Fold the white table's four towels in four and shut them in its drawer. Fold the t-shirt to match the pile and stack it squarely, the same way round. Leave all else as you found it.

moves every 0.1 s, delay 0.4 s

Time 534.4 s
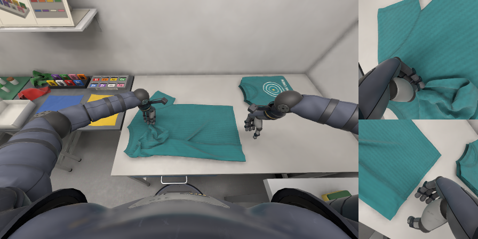C559 R586640318504588453492547588044t515517625i521576625m504576625r488577622l472579609e638557263 L463668344501587450502450413000t512447619i521451623m502445625r488450622l473449610e405590295 E500558

L499499516 B484500500
L500500516 B485500500
L500500515 B485500500
L500500515 B486500500
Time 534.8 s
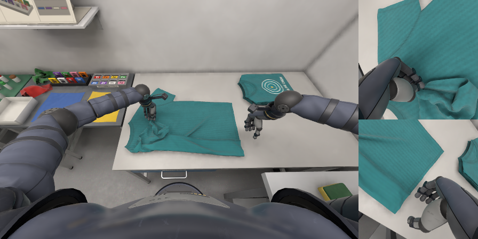C559 R586640318504588453492547588044t515517625i521576625m504576625r488577622l472579609e638557262 L463668353501587450502450413000t512447619i521451623m502445625r488450622l473449610e411590298 E500558

L500500514 B487500500
L500500512 B488500500
L500500510 B489500500
L500500509 B491500500
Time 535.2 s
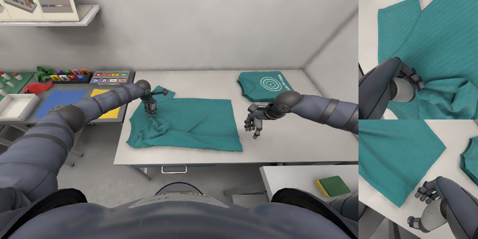C559 R586640318504588453492547588044t515517625i521576625m504576625r488577622l472579609e638557263 L463668359501587450502450413000t512447619i521451623m502445625r488450622l473449610e415589301 E500558

L500500508 B493500500
L500500506 B495500500
L499500504 B496500500
hold
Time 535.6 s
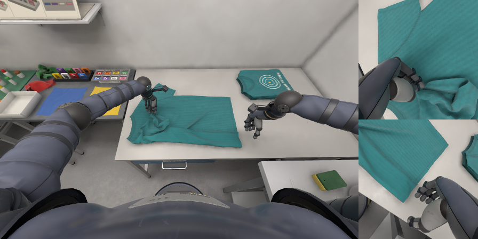C559 R586640318504588453492547588044t515517625i521576625m504576625r488577622l472579609e637557263 L462668364501587450502450413000t512447619i521451623m502445625r488450622l473449610e419589303 E500558

hold
hold
hold
L500493497
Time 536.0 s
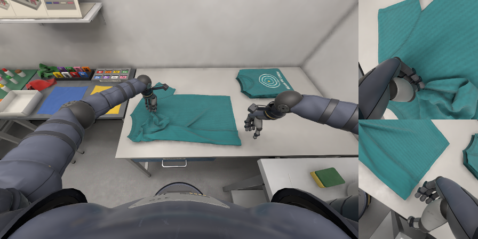C559 R586640318504588453492547588044t515517625i521576625m504576625r488577622l472579609e637557263 L462668367501587450502450413000t512447619i521451623m502445625r488450622l473449610e422589304 E500558

L500485493
L500478489
L500474485
L500473484
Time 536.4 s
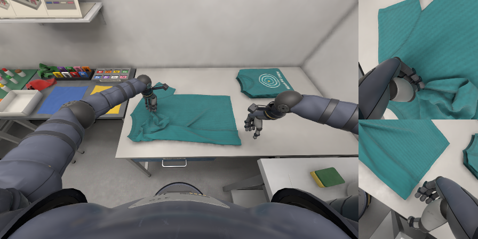C559 R586640318504588453492547588044t515517625i521576625m504576625r488577622l472579609e638557263 L462668367501587450502450413000t512447619i521451623m502445625r488450622l473449610e422589304 E500558

L501474483
L501475483
L500476482
L500478481
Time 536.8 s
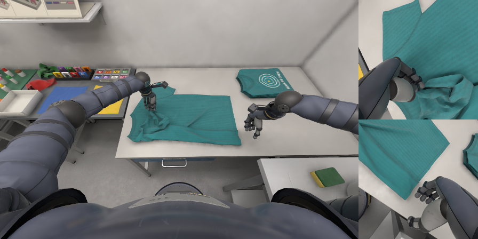C559 R586640318504588453492547588044t515517625i521576625m504576625r488577622l472579609e638557263 L463659362501587451502451413000t512447619i521451623m502445625r488450622l473449610e414586302 E500558

L500479480e485490495
L500481479e486490495
L500483479
L500484478
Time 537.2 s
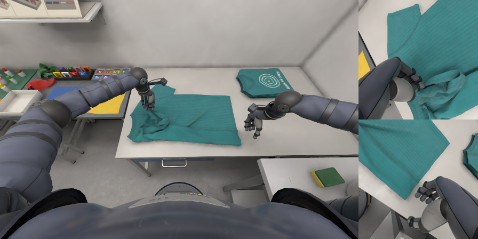C559 R586640318504588453492547588044t515517625i521576625m504576625r488577622l472579609e637557263 L463648354501587451502451413000t512447619i521451623m502445625r488450622l473449610e406583299 E500558

L500485477
L500485476
L500486475
L501487474
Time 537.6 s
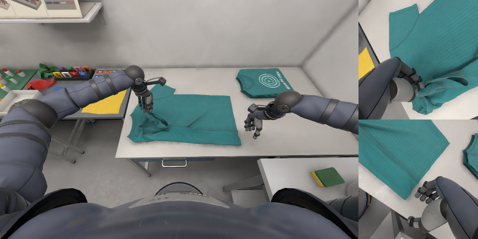C559 R586640318504588453492547588044t515517625i521576625m504576625r488577622l472579609e638557263 L463640345501587451502451413000t512447619i521451623m502445625r488450622l473449610e400579297 E500558

L500488472
L500488471
L500489471
L500491470e491495493
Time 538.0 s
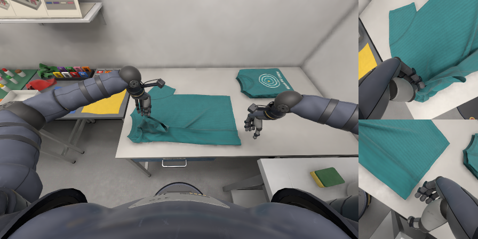C559 R586640318504588453492547588044t515517625i521576625m504576625r488577622l472579609e638557263 L463633335501587451502451413000t512447619i521451623m502445625r488450622l473449610e395577293 E500558

L500492470e491495493
L500494477
L501497484
L500499492
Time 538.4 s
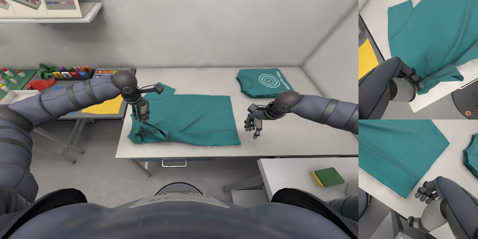C559 R586640318504588453492547588044t515517625i521576625m504576625r488577622l472579609e638557263 L464628322501587451502451413000t512447619i521451623m502445625r488450622l473449610e390576289 E500558

L500499498499500500500
hold
L500500500
hold
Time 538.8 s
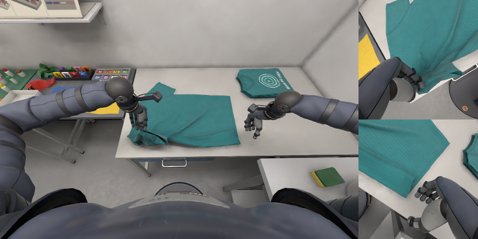C559 R586640318504588453492547588044t515517625i521576625m504576625r488577622l472579609e638557263 L464625312501587451502451413000t512447619i521451623m502445625r488450622l473449610e387575287 E500558

hold
hold
L499500499
hold
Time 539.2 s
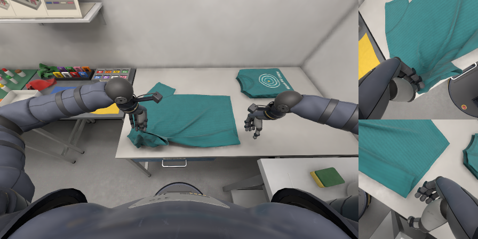C559 R586640318504588453492547588044t515517625i521576625m504576625r488577622l472579609e638557263 L464625311501587450502450413000t512447619i521451623m502445625r488450622l473449610e387575287 E500558

hold
hold
hold
hold
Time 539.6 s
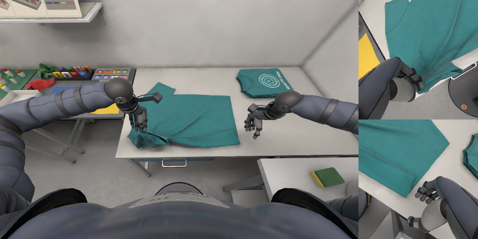C559 R586640318504588453492547588044t515517625i521576625m504576625r488577622l472579609e637557263 L464625311501587450502450413000t512447619i521451623m502445625r488450622l473449610e387575287 E500558

hold
L500500499
L500501494
L499503487
L498505480
L498506475
L498507472
L498507472
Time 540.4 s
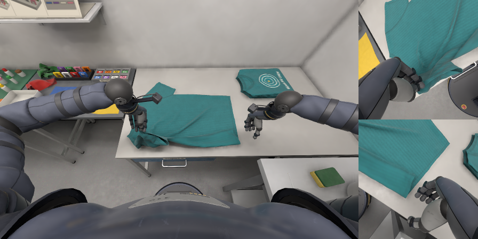C559 R586640318504588453492547588044t515517625i521576625m504576625r488577622l472579609e637557263 L464625310501587450502450413000t512447619i521451623m502445625r488450622l473449610e387575286 E500558

L498507473
L499507475
L499506480m503513494
L499503486
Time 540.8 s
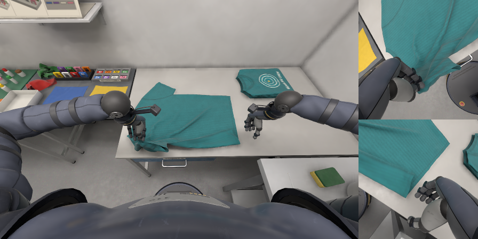C559 R586640318504588453492547588044t515517625i521576625m504576625r488577622l472579609e638557263 L463628300501587450502450413000t512447619i521451623m502445625r488450622l473449610e384577282 E500558

L499501492
hold
hold
hold
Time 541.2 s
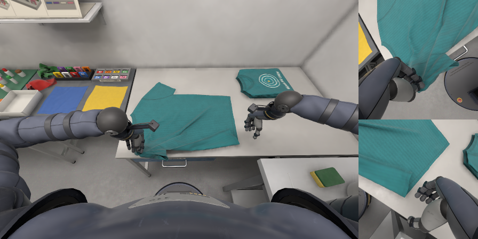C559 R586640318504588453492547588044t515517625i521576625m504576625r488577622l472579609e638557263 L463631289501587450502450413000t512447619i521451623m502445625r488450622l473449610e382579278 E500558

hold
R493503509499498500500
R486506520497496499500t500501500i500499500m500499500r500499500l500499500 L500500500
R480511529496494499500
R477515533495493499500t500502500l500498500
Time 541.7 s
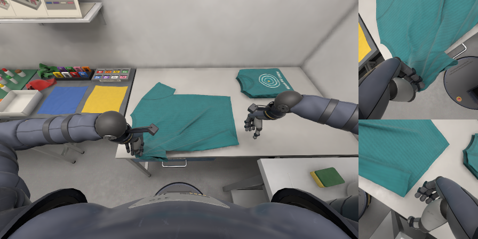C559 R586640318504588453492547588044t515517625i521576625m504576625r488577622l472579609e637557263 L463631287501587450502450413000t513447619i521451623m502444625r488450622l473449610e382579278 E500558

R477518532495493499500t500501500i500499500m500499500r500499500
R480520528495493499500t500501500r500499500
R483522523495492498500t500506499i500497500m500498500
R486524519495492498500t500501500i500499500m500499500r500499500l500499500
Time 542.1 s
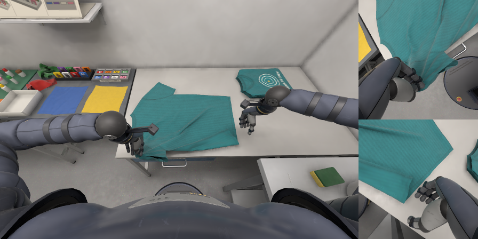C559 R581643325507586450488550586043t515518625i521576625m504576625r488576622l472578609e633559274 L463631287501587450502450413000t513447619i521451623m502444625r488450622l473449610e382579278 E500558

R489526514495493499500t500505499i500498500m500499500r500499500e475513522
R493527511496493499500t500498500i500499500e477513518
R496529506497494499500i500499500e481515512
R498529501498497499500i500501500e485516507
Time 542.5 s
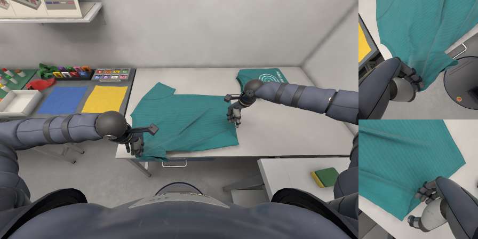C559 R572652337515582444479558579040t515520625i521574625m504574625r488575622l472577609e620565291 L463631287501587450502450413000t513447619i521451623m502444625r488450622l473449610e382579278 E500558

R500525499i500501500
R501518500
R500509500
R500503500
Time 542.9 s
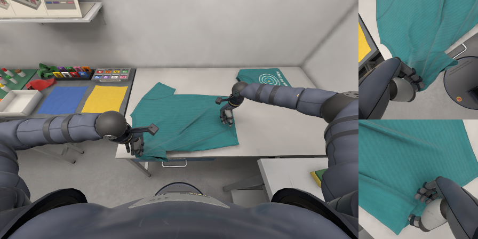C559 R569664342523577440473564572037t515521624i521572625m504574625r488574622l472576609e609571299 L463631287501587450502450413000t513447619i521451623m502444625r488450622l473449610e382579277 E500558

L500500500
hold
hold
hold
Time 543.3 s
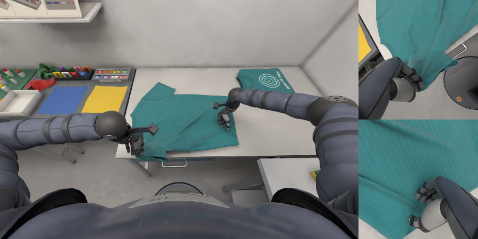C559 R569672342524576440473565571038t515520624i521573625m504574625r488574622l472576609e606576300 L463631287501587450502450413000t513447619i521451623m502444625r488450622l473449610e382579278 E500558

R501499498i500499500m500499500r500499500l500499500
R502500495m500499500r500497500l500497500
R503500493t500505500i500498500r500494500l500494500
R503500491t500499500i500500501r500499500l500499500
R503500490t500504500i500498500m500499500r500496500l500496500
R504501490t500499500i500499500m500499500r500501500l500501500
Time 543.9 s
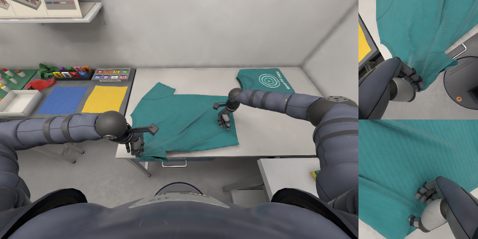C559 R569672341524577440473564571038t515520624i521573625m504573625r488574622l472576609e607576300 L463631287501587450502450413000t513447619i521451623m502444625r488450622l473449610e382579278 E500558

R504501491r500502500l500502500
R503500491
R503500493
R502500495
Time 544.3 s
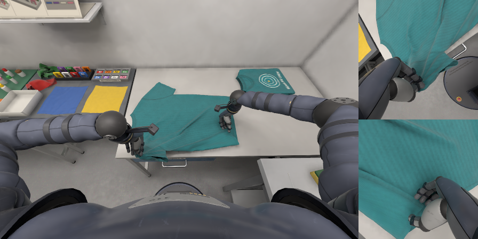C559 R571672338524577440473564571036t515522624i521572626m504572625r488570622l472572609e609576298 L463631287501587450502450413000t513447619i521451623m502444625r488450622l473449610e382579278 E500558

hold
hold
hold
hold
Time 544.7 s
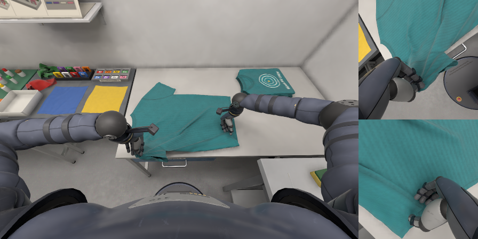C559 R572672334524577440473564571035t515522624i521571626m504572625r488572622l472574609e612575296 L463631287501587450502450413000t513447619i521451623m502444625r488450622l473449610e382579278 E500558

R500500499503500502500
R501501498508500503500i500499500r500498500l501498500
R502501497512500504500t500501500i500500499r500499500l501500500
R502502496514500505500i500500499
R501502495515500506500i500501500e518496481
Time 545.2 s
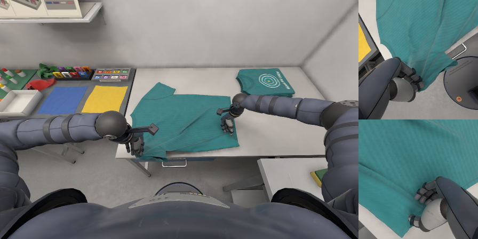C559 R572672334523577440472564572035t515522624i521571626m504572625r488572622l472574609e612575295 L463631287501587450502450413000t513447619i521451623m502444625r488450622l473449610e382579278 E500558

R501502496515500506500r500499500l500498500
R501502497515500506500t500504499i500499500m500499499r500496500l500495500
R501503496515500506500t500499500i500501500m500501500r500499500l500499500
R501502495515500506500t500504500i500498500m500499500r500497500l500497500
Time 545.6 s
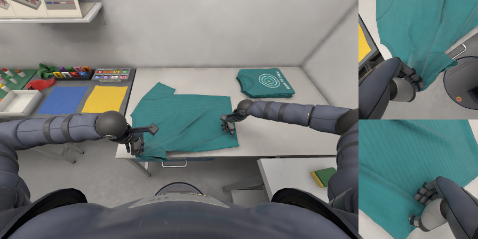C559 R573674333518588456468548582034t515523624i521571625m504572625r488571622l473574609e619574289 L463631287501587450502450413000t513447619i521451623m502444625r488450622l473449610e382579278 E500558

R502502495515500506500t500499501i500499501r500502500l500502500
R502502496512500504500t500504500i500498500m500499500r500498500l500498500
R501502498508500503500t500498500i500499500r500503500l500503500
R500501500504500502500i500500499l500502500
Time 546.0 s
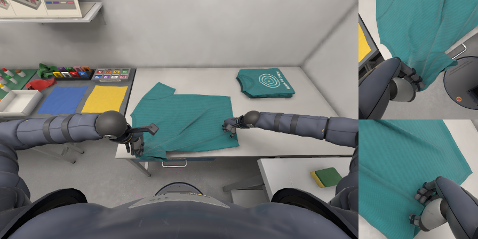C559 R573675333509597477465525590033t515524624i521571625m504572625r488569622l473571609e626574280 L463631287501587450502450414000t513447619i521451623m502444625r488450622l473449610e382579278 E500558

Ri500501500
hold
hold
R500500499r500498500l500498500
